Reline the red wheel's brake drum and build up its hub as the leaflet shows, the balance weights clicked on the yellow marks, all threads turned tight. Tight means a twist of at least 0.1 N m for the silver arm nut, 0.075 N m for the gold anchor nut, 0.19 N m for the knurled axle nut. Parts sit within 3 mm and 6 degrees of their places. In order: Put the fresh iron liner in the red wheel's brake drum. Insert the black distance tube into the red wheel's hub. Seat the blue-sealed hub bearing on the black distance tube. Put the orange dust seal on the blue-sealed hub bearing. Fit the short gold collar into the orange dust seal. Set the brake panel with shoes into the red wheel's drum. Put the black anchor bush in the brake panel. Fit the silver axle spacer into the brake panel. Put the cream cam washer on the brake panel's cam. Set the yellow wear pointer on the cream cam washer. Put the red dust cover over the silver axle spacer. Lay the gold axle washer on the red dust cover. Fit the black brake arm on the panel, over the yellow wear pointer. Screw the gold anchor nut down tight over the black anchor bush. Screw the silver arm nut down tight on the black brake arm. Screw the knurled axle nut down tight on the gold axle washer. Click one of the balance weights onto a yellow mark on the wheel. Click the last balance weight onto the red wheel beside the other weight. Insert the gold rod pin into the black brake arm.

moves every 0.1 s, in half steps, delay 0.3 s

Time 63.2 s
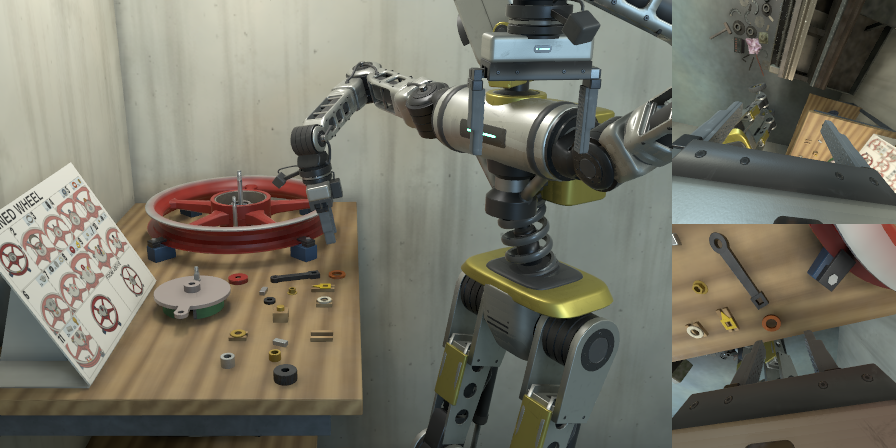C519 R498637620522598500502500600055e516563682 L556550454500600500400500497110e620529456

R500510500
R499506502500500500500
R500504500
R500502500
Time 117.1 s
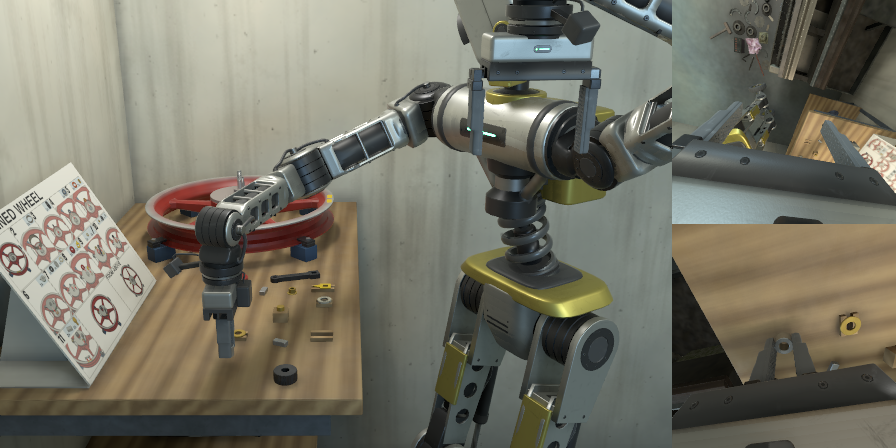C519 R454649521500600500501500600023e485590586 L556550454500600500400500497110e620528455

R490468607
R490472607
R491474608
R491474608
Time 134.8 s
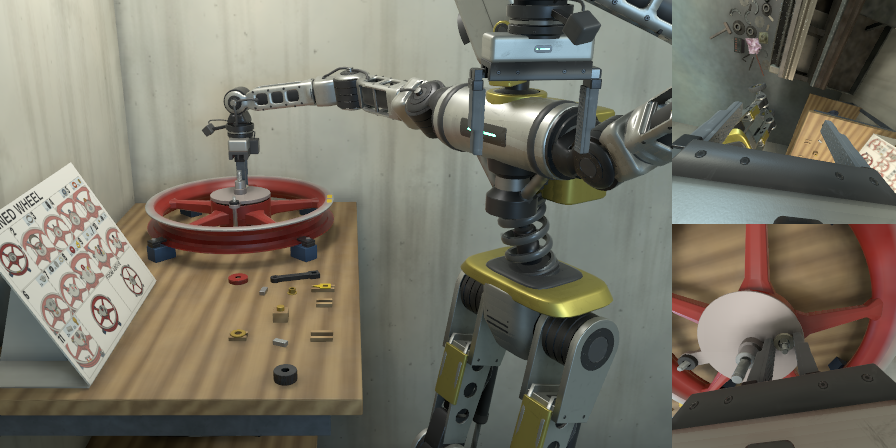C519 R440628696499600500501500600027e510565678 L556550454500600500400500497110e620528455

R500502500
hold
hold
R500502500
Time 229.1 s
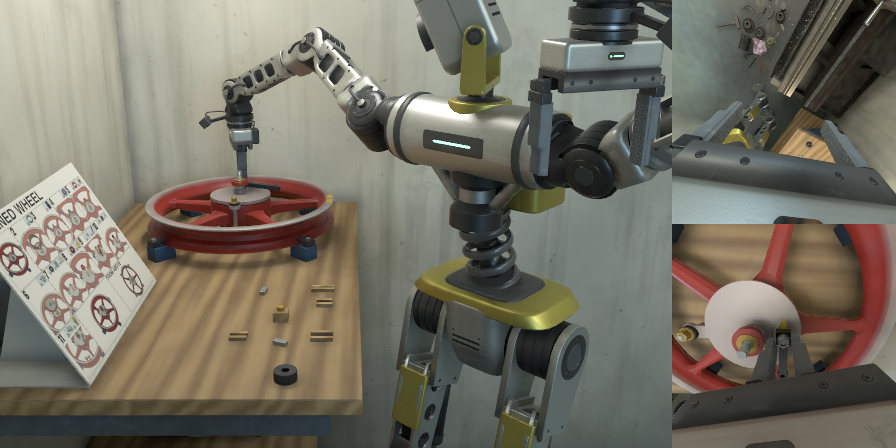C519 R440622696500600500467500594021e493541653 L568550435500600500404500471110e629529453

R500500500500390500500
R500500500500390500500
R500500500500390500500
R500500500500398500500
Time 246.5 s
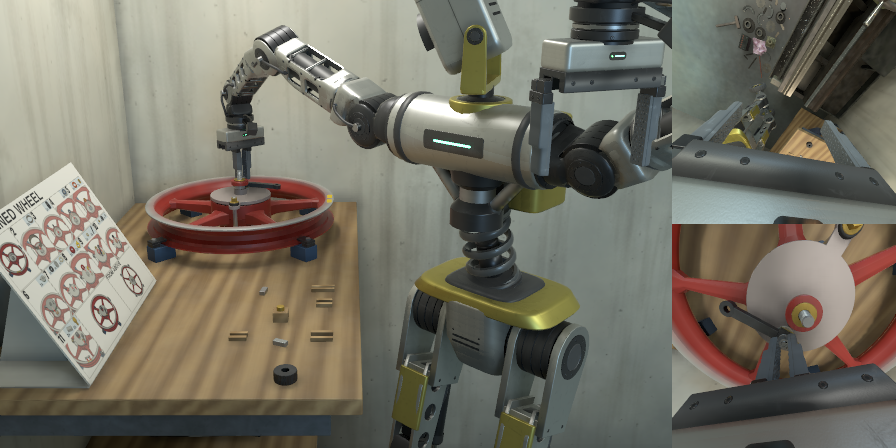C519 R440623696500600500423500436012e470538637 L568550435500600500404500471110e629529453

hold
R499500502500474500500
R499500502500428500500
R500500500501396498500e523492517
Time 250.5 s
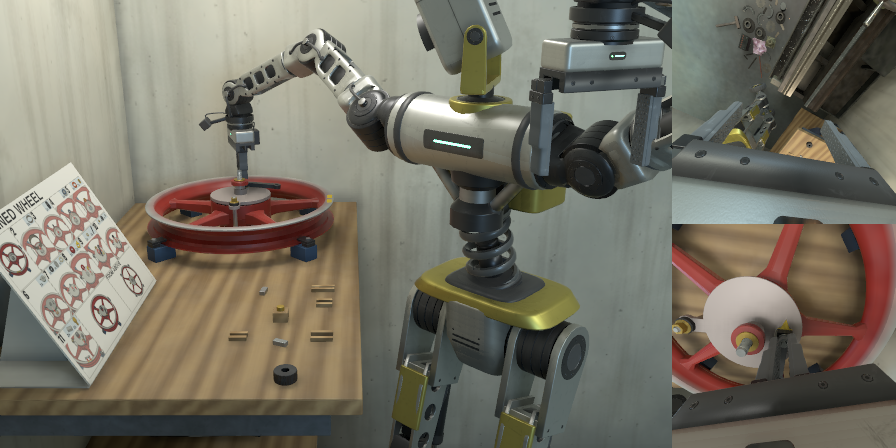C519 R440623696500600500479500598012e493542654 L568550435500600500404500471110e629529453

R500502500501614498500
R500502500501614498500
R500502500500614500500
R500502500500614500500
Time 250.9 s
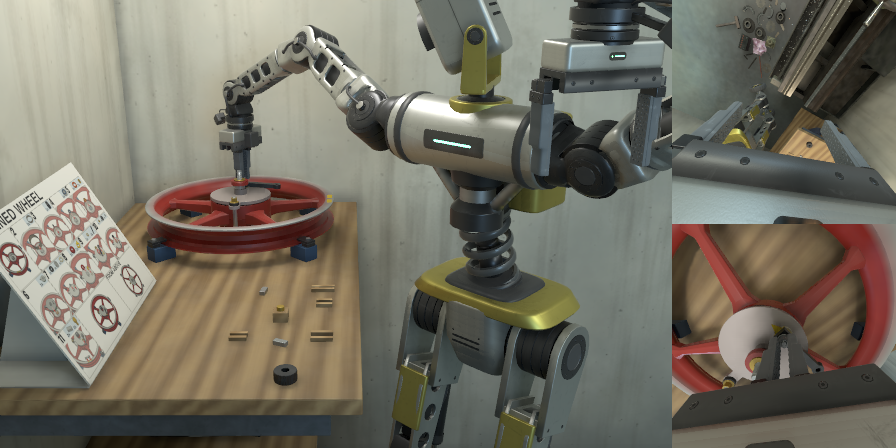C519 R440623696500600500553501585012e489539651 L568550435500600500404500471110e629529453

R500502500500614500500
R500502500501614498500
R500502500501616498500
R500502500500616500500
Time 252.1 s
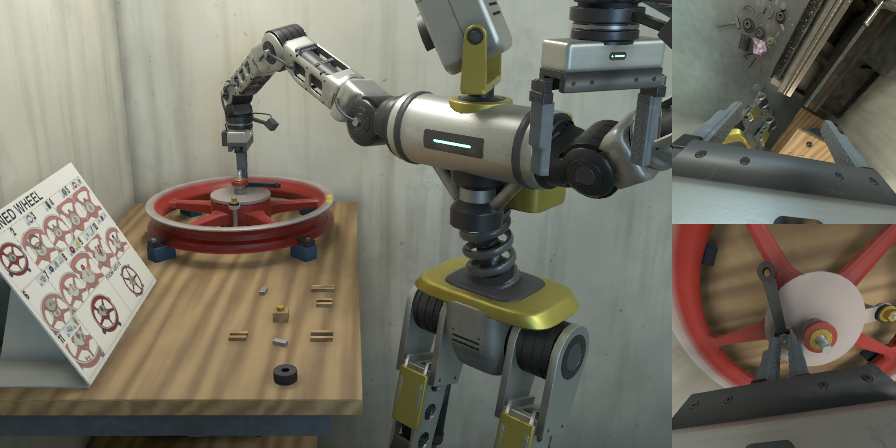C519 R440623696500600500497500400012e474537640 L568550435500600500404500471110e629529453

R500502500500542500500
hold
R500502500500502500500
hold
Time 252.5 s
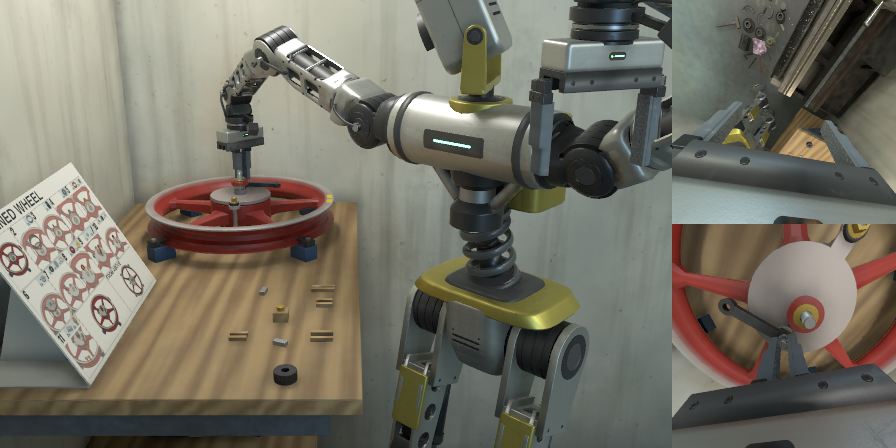C519 R440623696500600500424500435012e470538637 L568550435500600500404500471110e629529453

hold
R500502500500498500510
R500502500500498500509
R500500500
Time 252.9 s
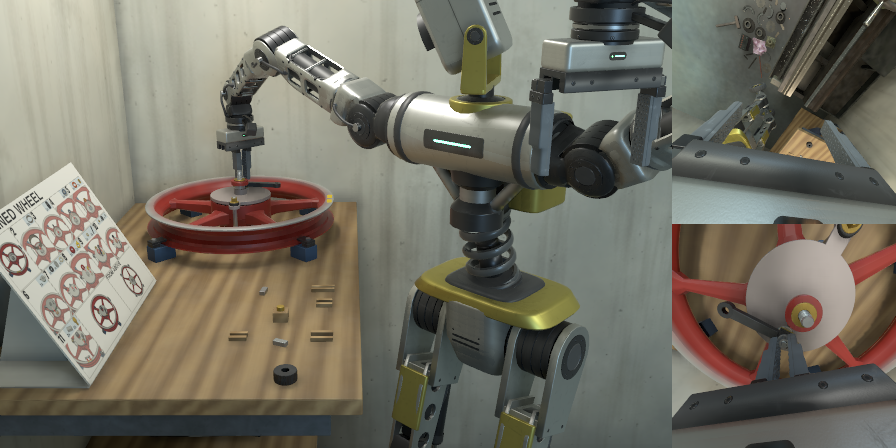C519 R440623696500600500423500437012e470538637 L568550435500600500404500471110e629529453

hold
R500498500500474500500e510494506
R500500500500428500500
R500500500500396500500
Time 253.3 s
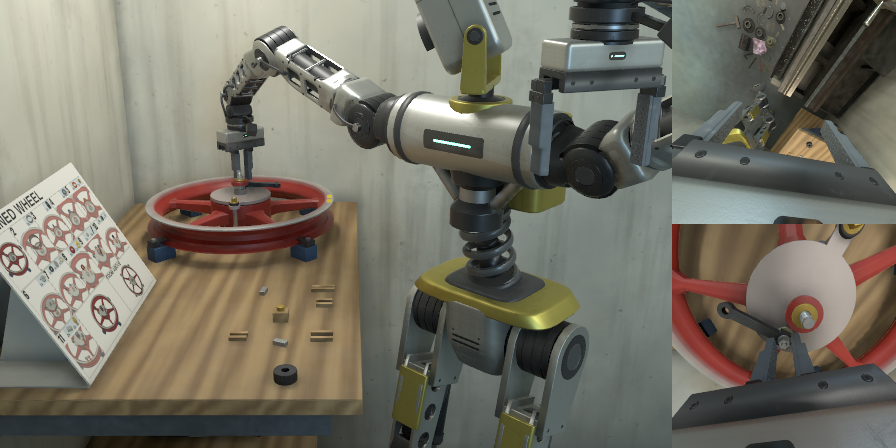C519 R440623696500600500423500436021e470538637 L568550436500600500404500471110e629529453

R500498500500386500500
R500498500500386500500
R500500500500386500500
R500502500500386500500
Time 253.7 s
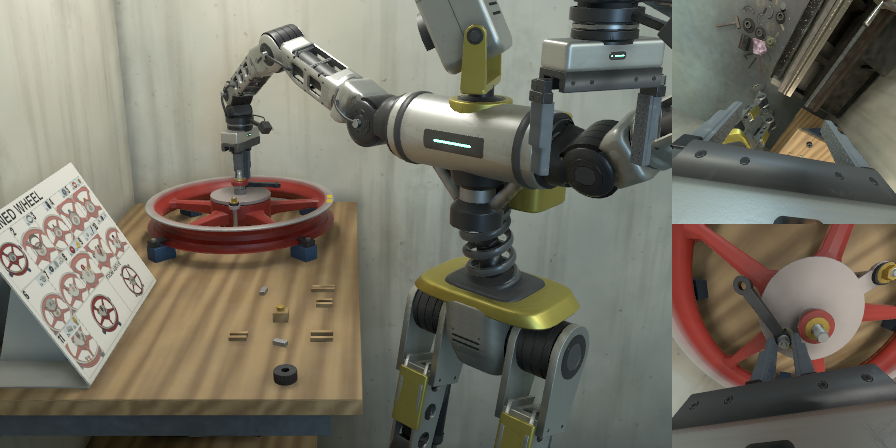C519 R440623696500600500471500404021e473537639 L568550436500600500404500471110e629529453

R499500502500386500500
R500498500500386500500
R500500500500386500500
R500500500500386500500
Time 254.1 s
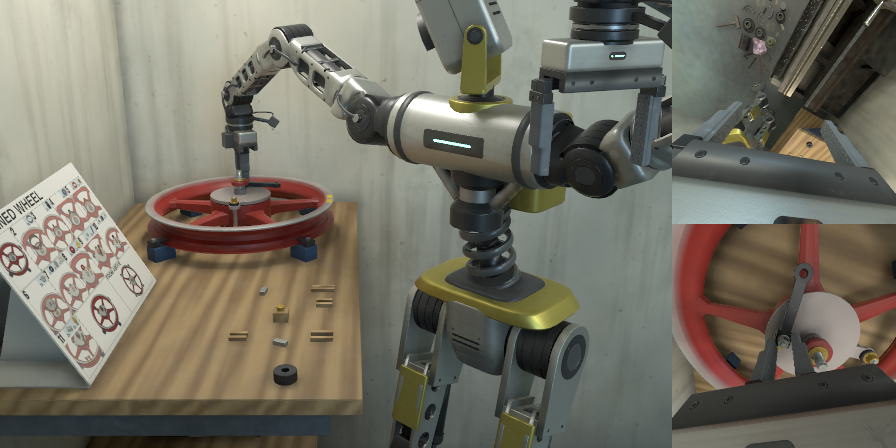C519 R440623696500600500554500416021e477536643 L568550436500600500404500471110e629529453

R500500500500386500500
R500500500500386500500
R500500500500386500500e527508518
R500500500500386500500
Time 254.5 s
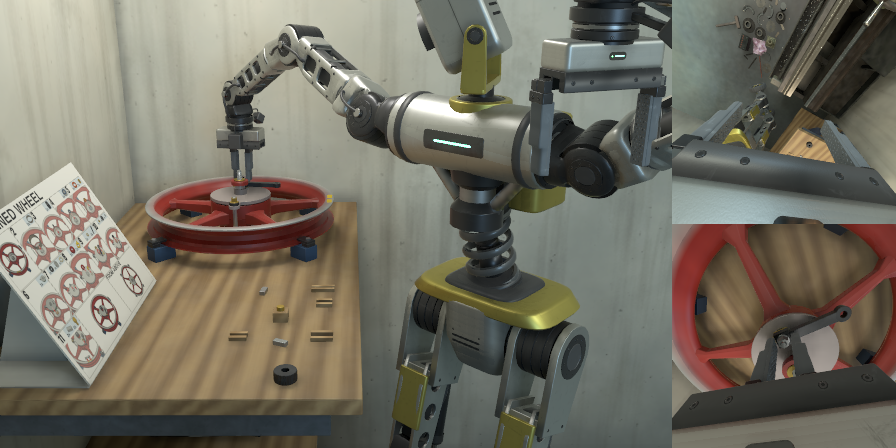C519 R440623696500600500599500487021e482537646 L568550436500600500404500471110e629529453

R500500500500386500500
R500500500500386500500
R500500500500386500500
R500500500500386500500
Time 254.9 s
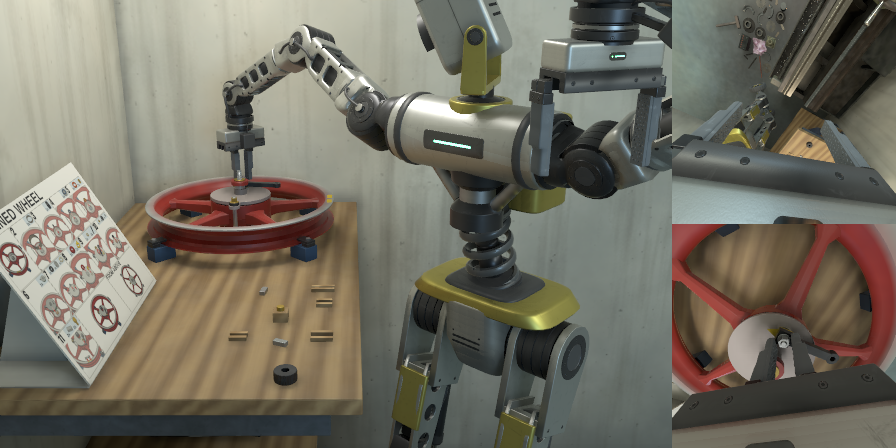C519 R440623696500600500573500568021e487538650 L568550436500600500404500471110e629529453

R500500500500386500500
R500500500500384500500
R500500500500384500500
R500500500500386500500
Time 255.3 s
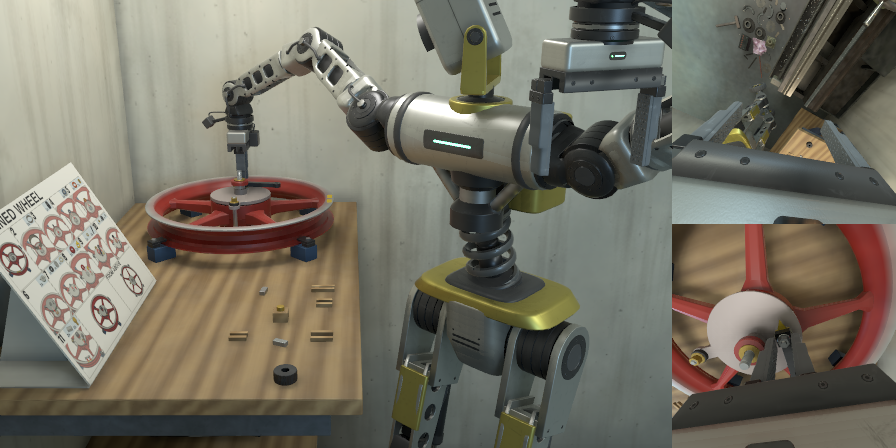C519 R440623696500600500495500600021e491540653 L568550436500600500404500471110e629529453

R500500500500386500500
R500500500500412500500
R500500500500458500500
R498500499498490499479
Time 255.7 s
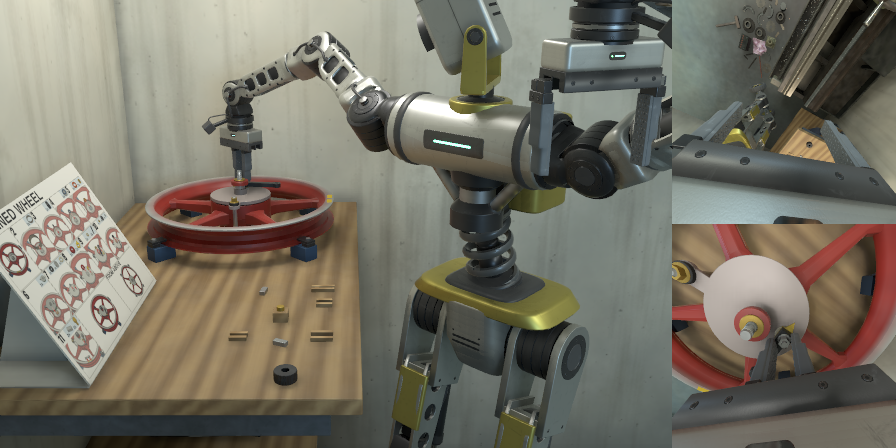C519 R440623696500600500427500569021e495543655 L568550436500600500404500471110e629529453

hold
hold
hold
R500502500500526500500
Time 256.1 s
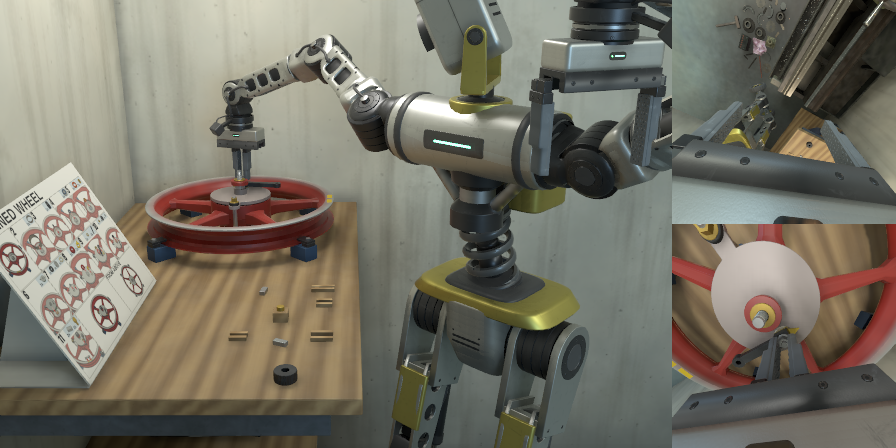C519 R440623696500600500406500534012e496545656 L568550436500600500404500471110e629529453

R500502500500568500500
R500502500500598500500
R500502500500608500500
R500502500500608500500
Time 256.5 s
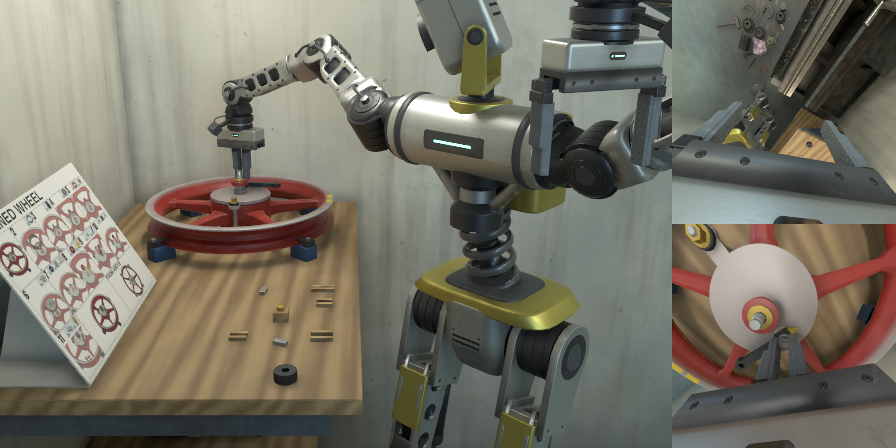C519 R440623696500600500409500542012e495545656 L568550436500600500404500471110e629529453

R500502500501608498500
R500502500501610498500
R500502500502610501500
R500502500502608501500
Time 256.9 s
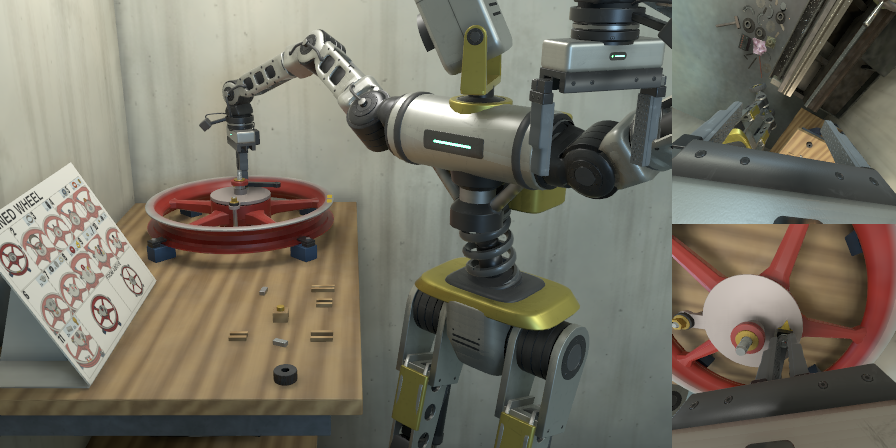C519 R440623696500600499474501597012e493542654 L568550435500600500404500471110e629529453

R500502500500608500500
R500502500500608500500e485494490
R500502500501608498500
R500502500500608500500
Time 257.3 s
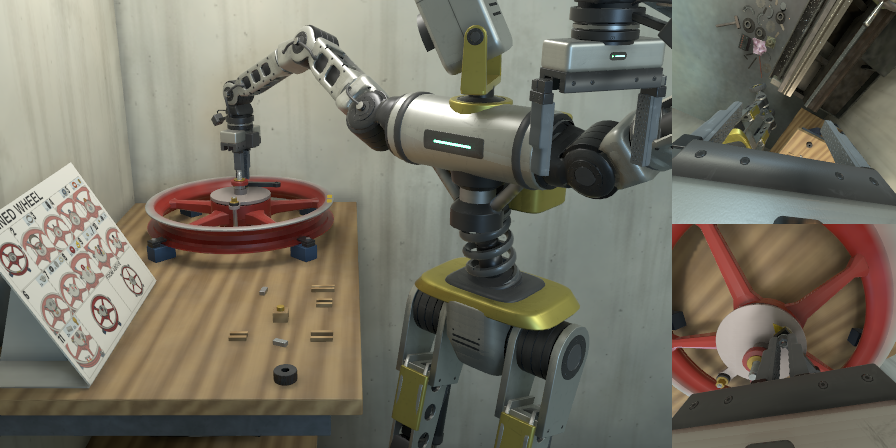C519 R440623696500600500545500589012e489539651 L568550435500600500404500471110e629529453

R500502500500608500500
R500502500500608500500
R500502500500610500500
R500502500500610500500
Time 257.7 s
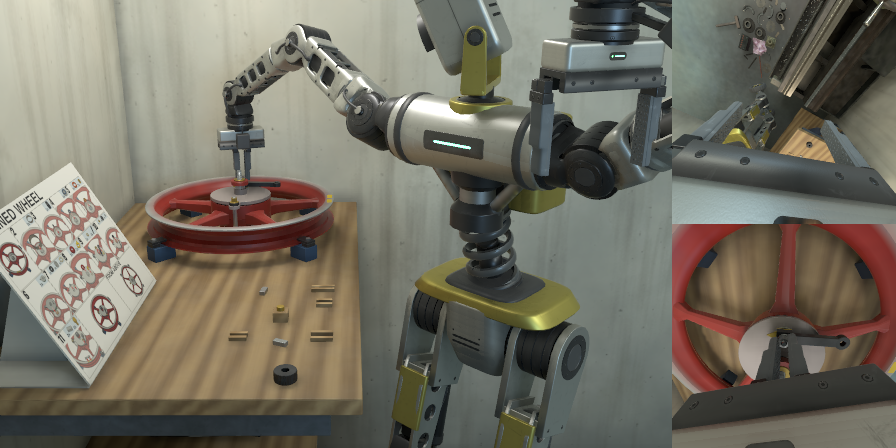C519 R440623696500600500596500527012e485537648 L568550435500600500404500471110e629529453

R500502500500608500500
R500502500500602500500
R500502500500592500500
R500502500500578500500
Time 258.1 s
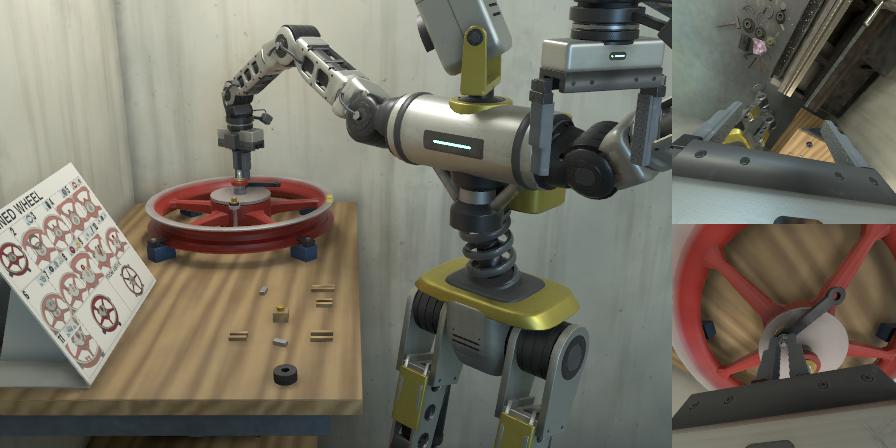C519 R440623696500600500585500447012e480537645 L568550435500600500404500471110e629529453

R500502500498560499500
R500502500498540499500
R500502500500520500500
hold
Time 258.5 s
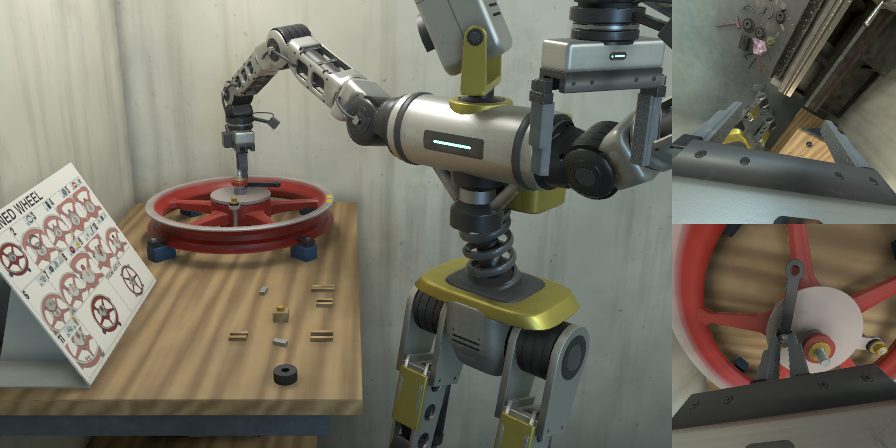C519 R440623696500600500527500404013e477537642 L568550435500600500404500471110e629529453

hold
R500502500500500500510
R500502500500500500508
R500500500
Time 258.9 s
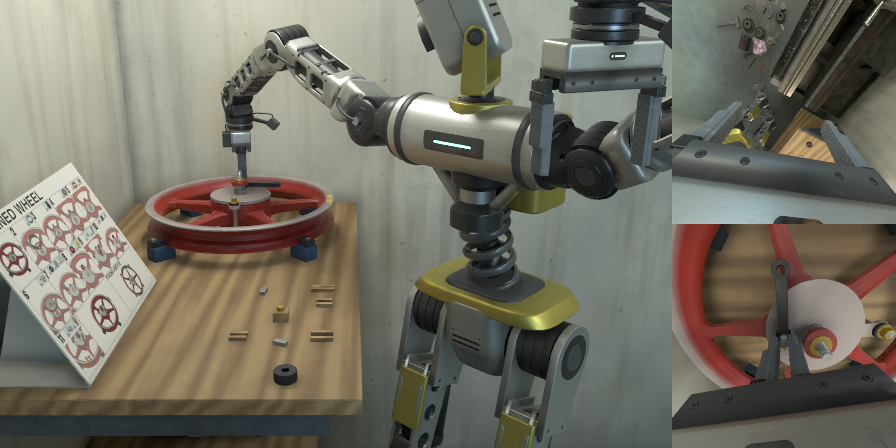C519 R440623696500600500514500401013e475537641 L568550435500600500404500471110e629529453

hold
hold
hold
R500480500
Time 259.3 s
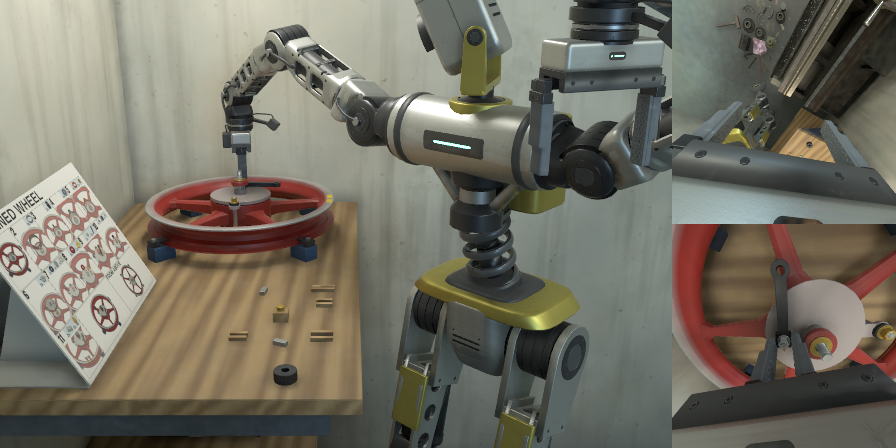C519 R440624696500600500514500401021e475537641 L568550436500600500404500471110e629529453

R500456497500496500500e512474495
R503434484500480500500e520452489
R507430474500468500500e526442482
R504452480500476500500e530462496
Re534490516
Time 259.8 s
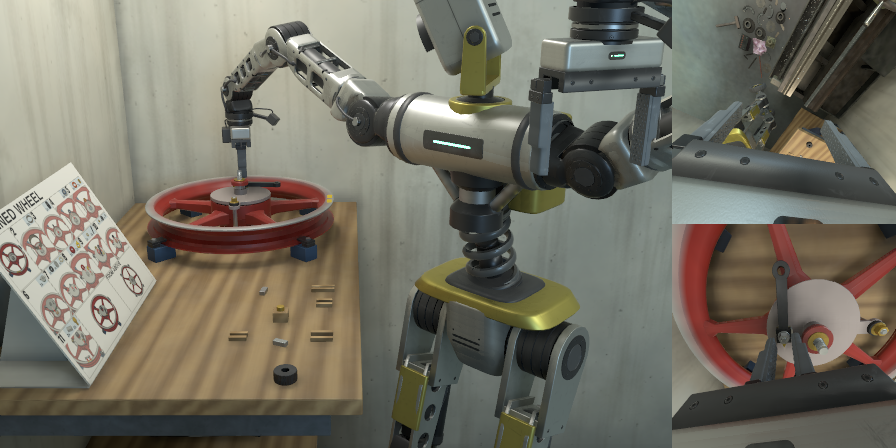C519 R440619696500600500515500401021e477534641 L568550436500600500404500471110e629529453

Re535504527
Re533508529
Re535510527
Re535514527
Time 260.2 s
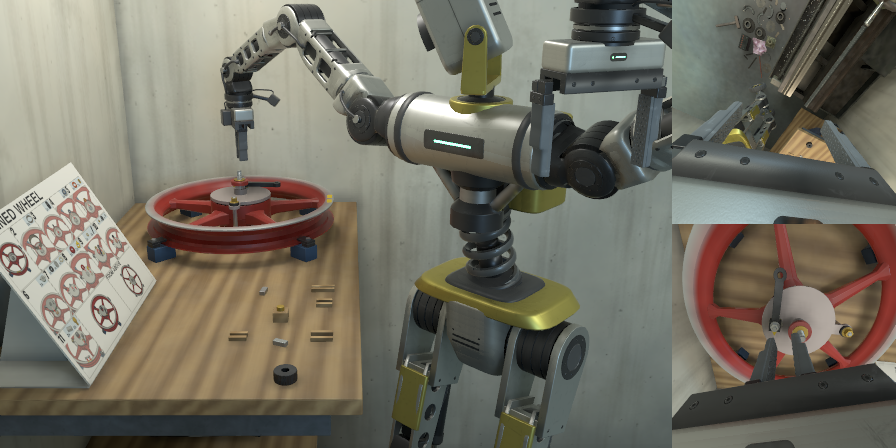C519 R441609692500600500531500405021e483526640 L568550435500600500404500471110e629529453

Re532518527
Re530520526
Re530522526
Re530526526
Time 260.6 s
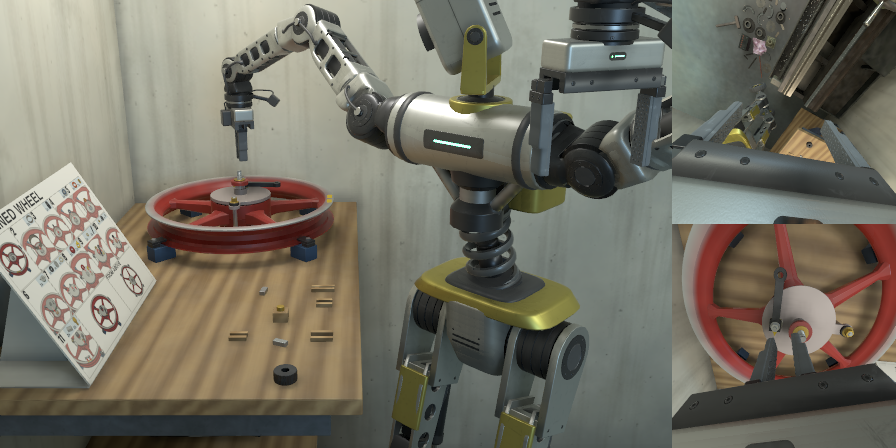C519 R441609692500600500531500405021e491528646 L568550435500600500404500471110e629529453

Re528530526
Re525534524
Re523536522
Re521538521
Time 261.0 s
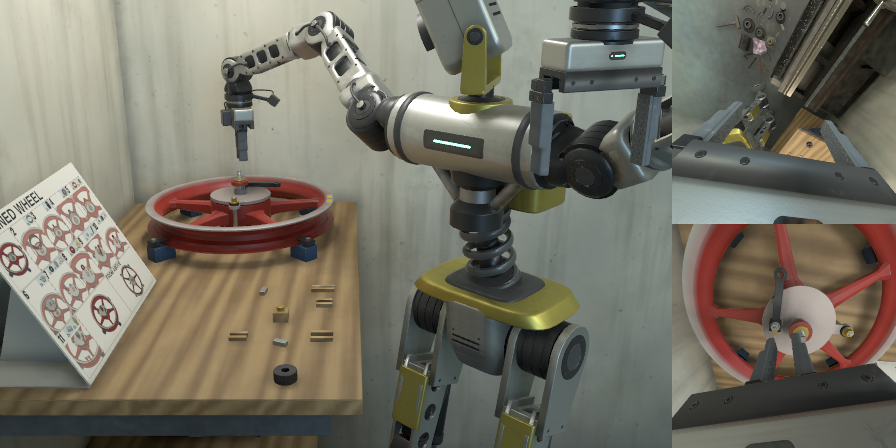C519 R441609692500600500531500405021e498533652 L568550436500600500404500471110e629529453

R503500487500490500534e525528516
R511498447500456500500e543506511
R519496411501428498500e554488504
R522502395500416500500
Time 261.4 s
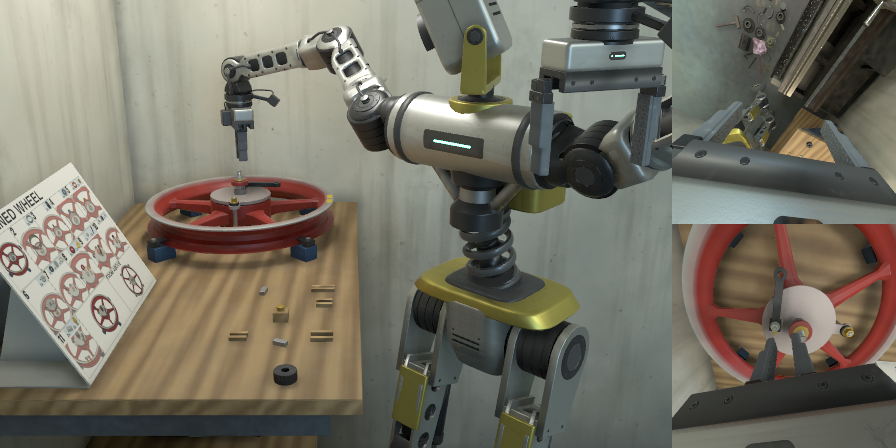C519 R441609692500600500531500405021e503541657 L568550436500600500404500471110e629529453

R523512393500414500500
R522518395498416499500
R522520395498416499500e523506504
R522520395498414499500e516512506
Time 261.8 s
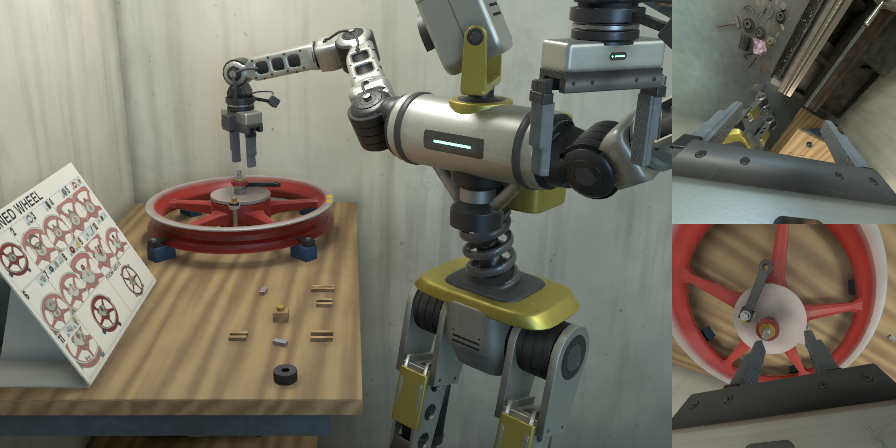C519 R444609675500600501570501429055e513540658 L568550435500600500404500471110e629529453

R523520396498416499500e507510504
R522520398498416499500e496508502
R520520396498416499500e489510504
R520520396498416499500e478512505
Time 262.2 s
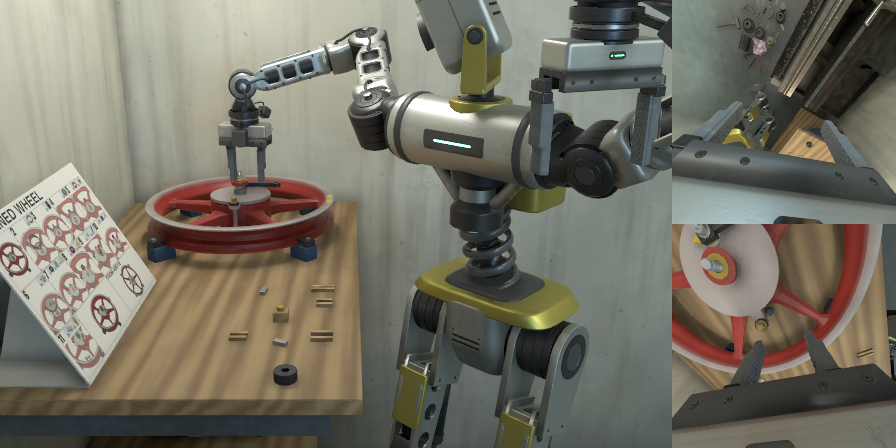C519 R449613652500600501599500486055e519541659 L568550436500600500404500471110e629529453

R522520398498416499500e466512503
R522520398498418499500e455514501
R523520396500418500500e443520499
R523520396500416500500
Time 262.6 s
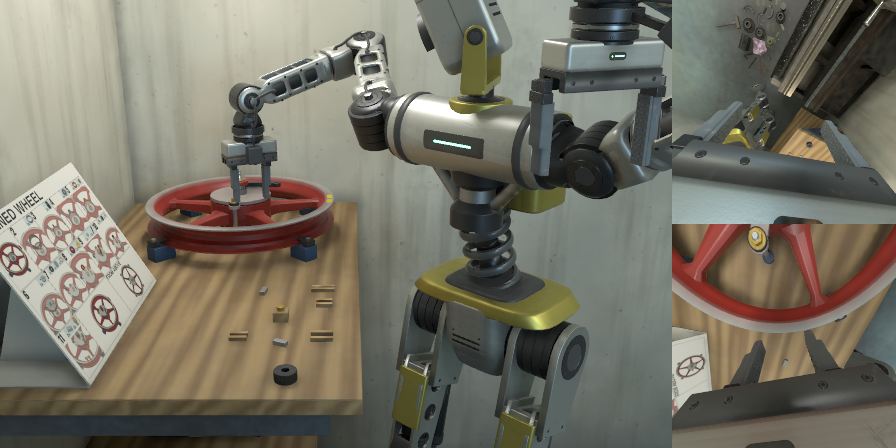C519 R454617629500600501587500549055e516543659 L568550436500600500404500471110e629529453

R522520398498416499500
R522520398498416499500
R520520396498416499500
R520520396497418500500
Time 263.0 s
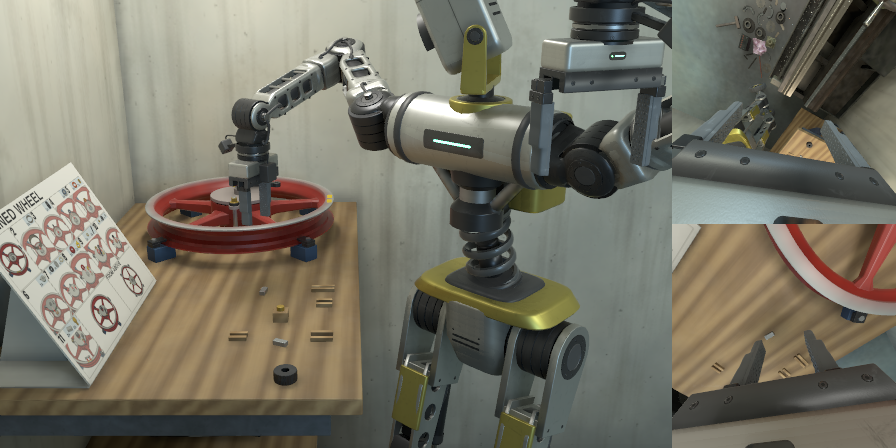C519 R458621609500600501548499588055e504546659 L568550436500600500404500471110e629529453

R522520398497418500500
R523520396500416500500
R523520396500416500500
R520520396498418499500
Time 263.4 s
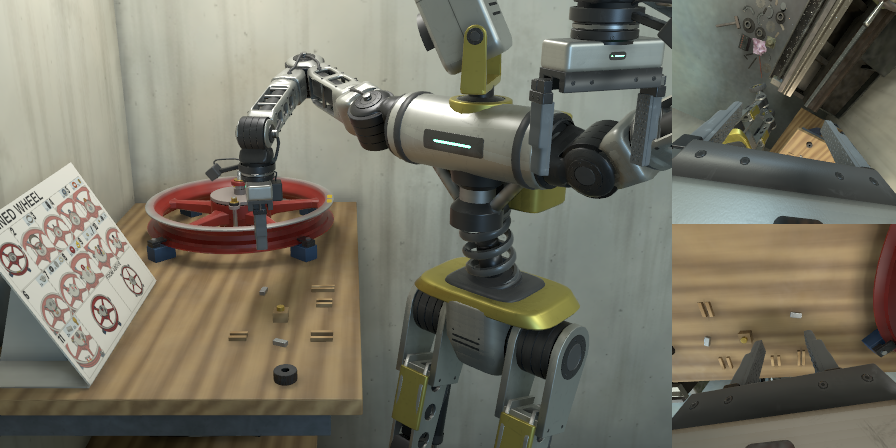C519 R463626584500600500477500597055e481555651 L568550436500600500404500471110e629529453

R522520398498418499500e430572388
R523520396500416500500e441560381
R522518395499416502500
R523520396497416500500
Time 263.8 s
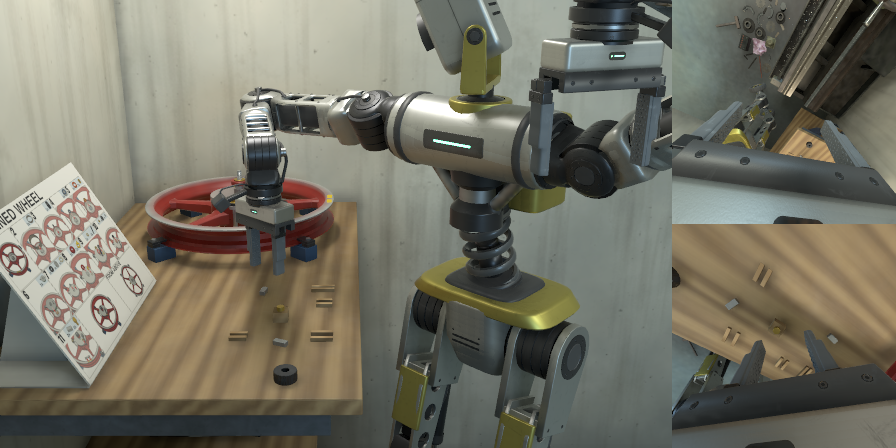C519 R468631561500600500423500564055e459571632 L568550435500600500404500471110e629529453

R522520398498416499500
R522522398500416500500
R522526400499416502500
R520530406497420500500
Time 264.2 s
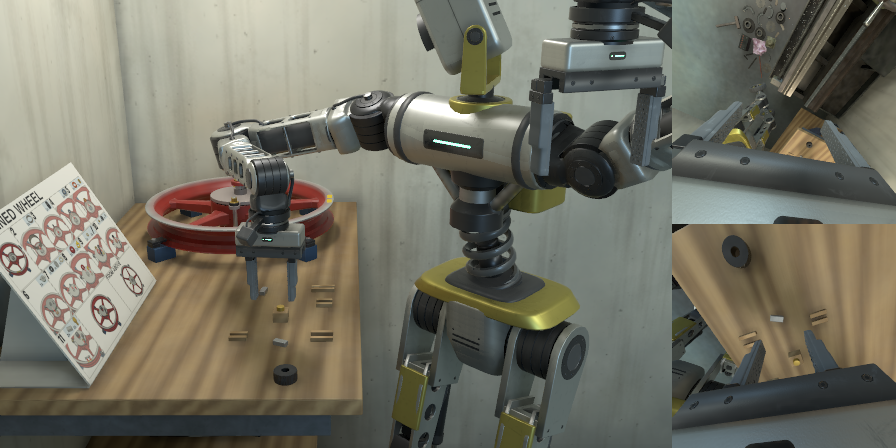C519 R473635538500600500400500504055e449583606 L568550435500600500404500471110e629529453

R516532419498430499500
R511530447498450499500
R507524474497470500500
R502512491497486500500
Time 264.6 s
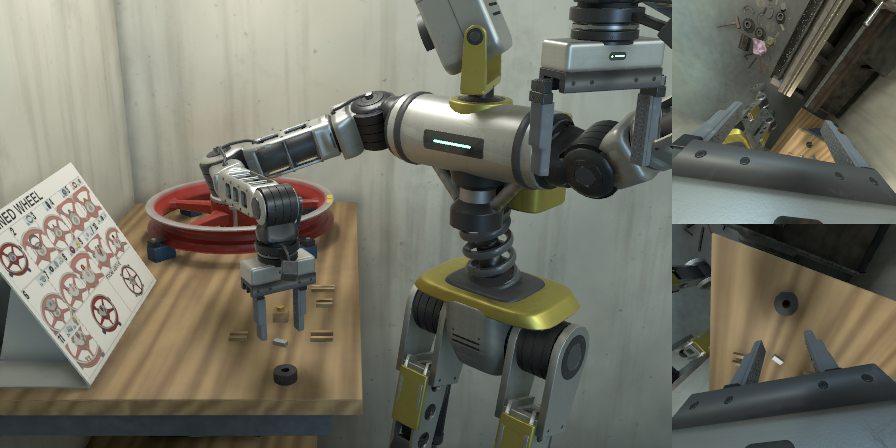C519 R477640518500600501413500451055e449589582 L568550435500600500404500471110e629529453

R498504499
hold
hold
hold
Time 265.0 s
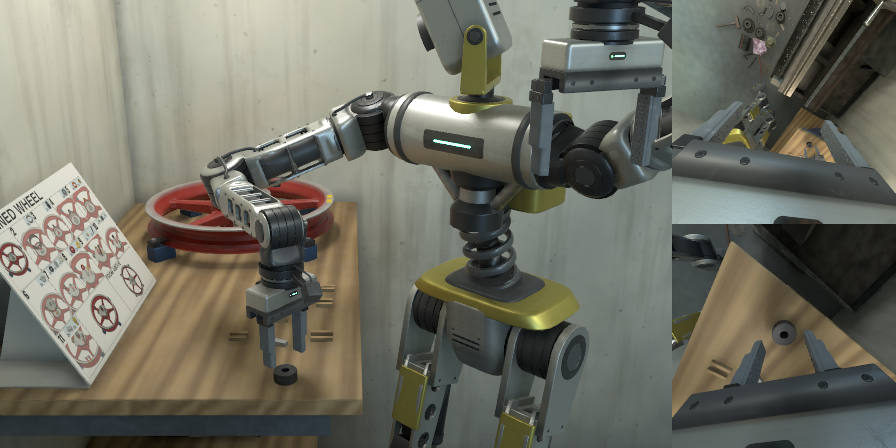C519 R479646508500600500435500424055e451591575 L568550436500600500404500471110e629529453

R500510500
R500522500
R500530500
R500532500
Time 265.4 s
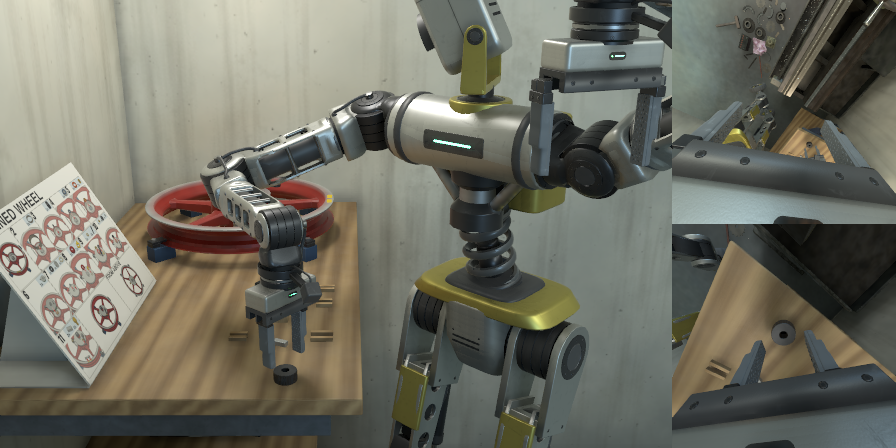C519 R479646508500600500435500424055e450591575 L568550436500600500404500471110e629529453

R500528500
R500518500
R500508500
hold
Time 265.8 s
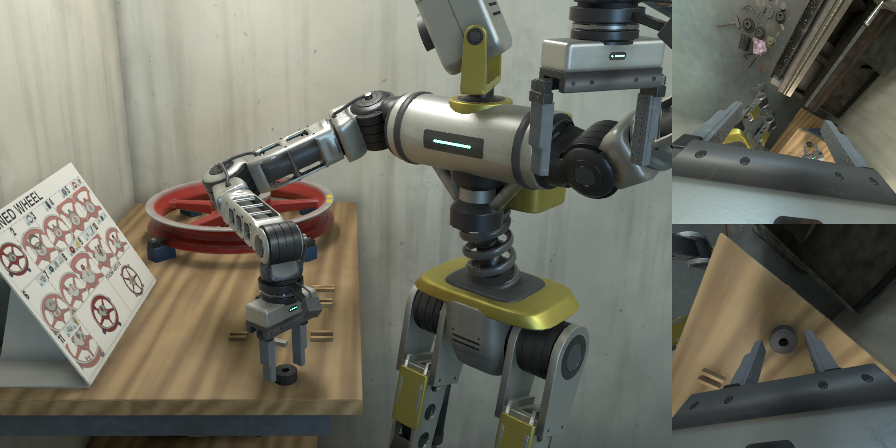C519 R479653508500600500434500424055e451593575 L568550436500600500404500471110e629529453

hold
R500500500500500500460
R500500500500500500460
R500500500500500500460
hold
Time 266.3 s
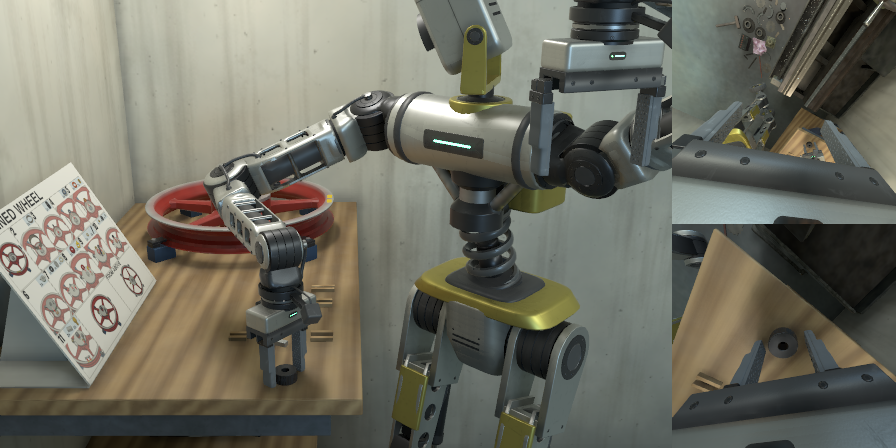C519 R479654508500600500435500424055e452594575 L568550436500600500404500471110e629529453

hold
hold
R500482500
R497464503500498500500
R483448523500496500500
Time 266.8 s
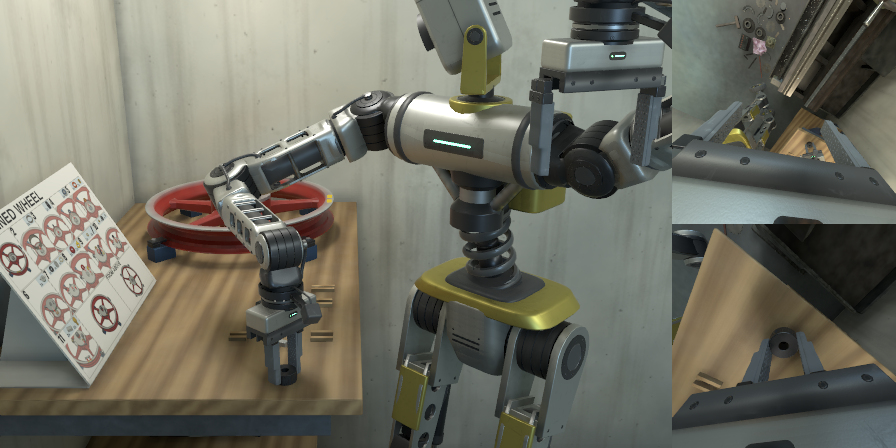C519 R479654508500600500434500424035e452594575 L568550436500600500404500471110e629529453

R466440542500492500500
R455442559500490500500
R448452566502490501500
R446458569502490501500
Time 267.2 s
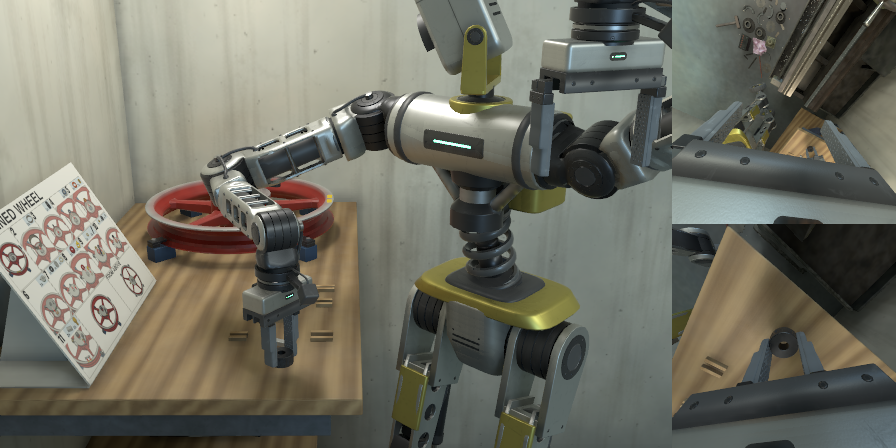C519 R478647510500600500436500423035e450591577 L568550435500600500404500471110e629529453

R446462572501490498500
R445466574501488498500
R443466572500488500500
R443468572502490501500
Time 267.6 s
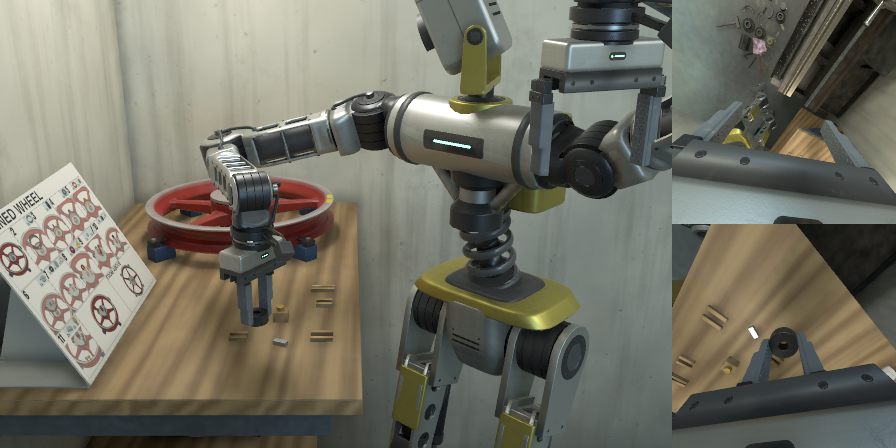C519 R467636524500600500442499419035e447583594 L568550435500600500404500471110e629529453

R443468575502490501500
R443470575500490500500
R443474575500490500500
R446480572502490501500
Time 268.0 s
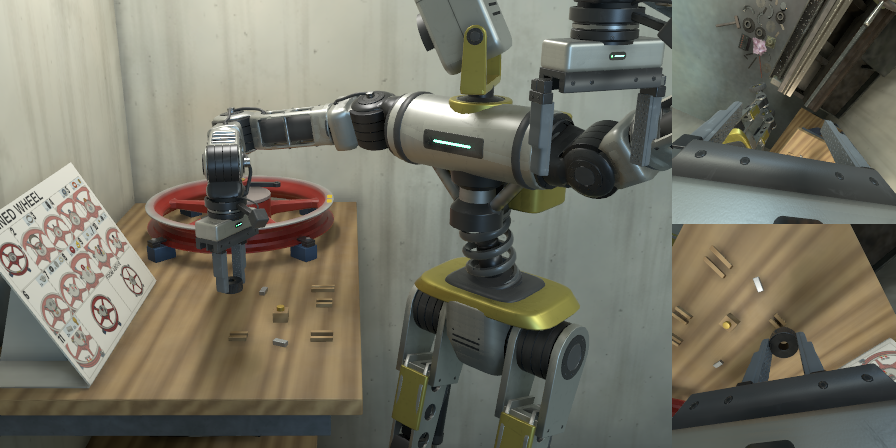C519 R453628543500600500450500413035e450576613 L568550436500600500404500471110e629529453

R451488563502492501500
R465500544501494498500
R481510526501496498500
R492508509
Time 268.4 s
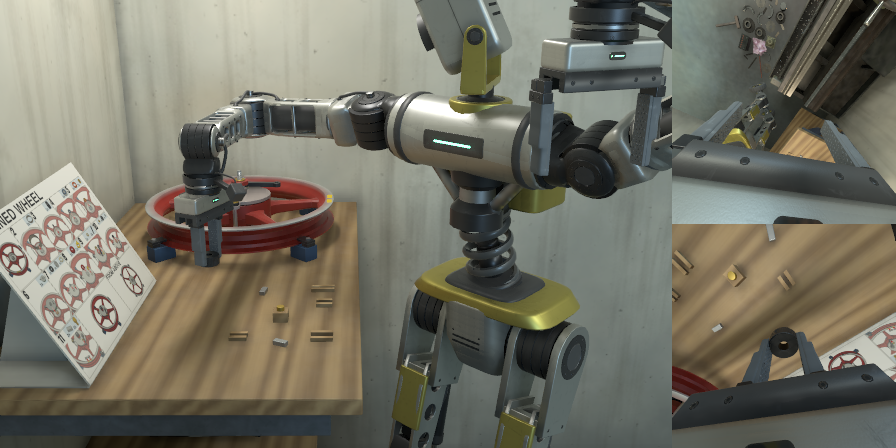C519 R441623559500600500457500410035e456570628 L568550436500600500404500471110e629529453

hold
hold
hold
hold
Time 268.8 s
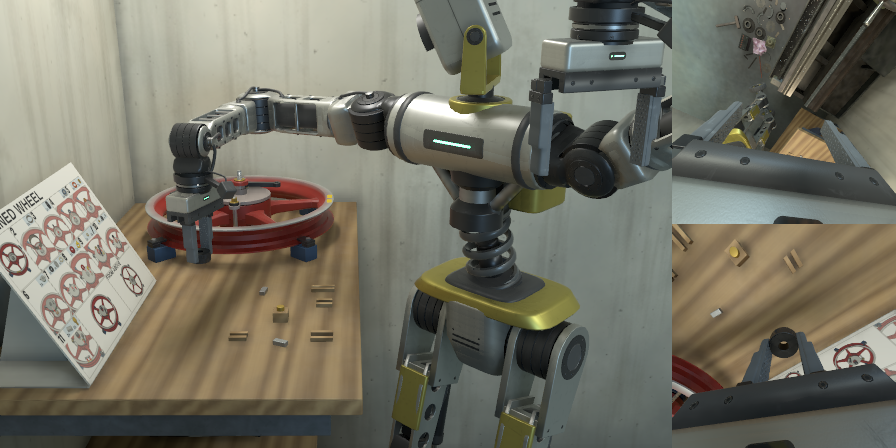C519 R437624564500600500459500409035e459569632 L568550435500600500404500471110e629529453

B499500496
B495500484
B489500467
R500498506 L500498503 B484501452
L499498504 B481501441
L499500502 B480501435
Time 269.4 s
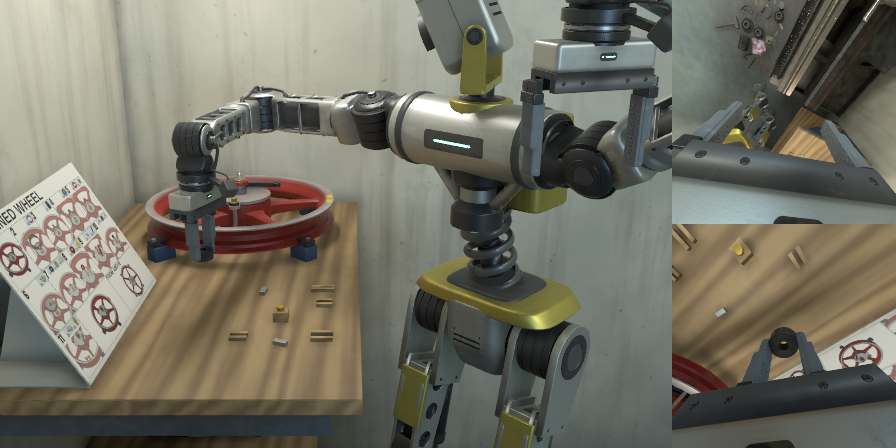C519 R438624566500600501457501410035e461569635 L566550436500600501404500473110e628529452

B480501435
B481501440
B484501450
R501500498 B489501464
